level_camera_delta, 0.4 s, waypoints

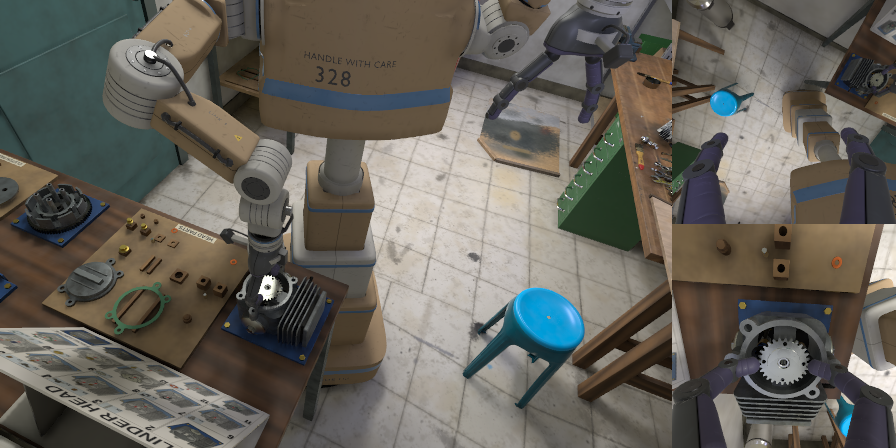R -66 704 453, -1 100 0, 35 0 94, 51, tips 0 -34 134, 0 33 135. L 341 305 528, 0 100 0, -100 0 -9, 126, tips 0 75 146, 0 -74 147. Base. Camera 790, 8 74 67, 99 -10 0

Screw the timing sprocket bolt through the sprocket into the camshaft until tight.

R501476500500500500504t500498501i500502501 L500500500500500500500 B500500500
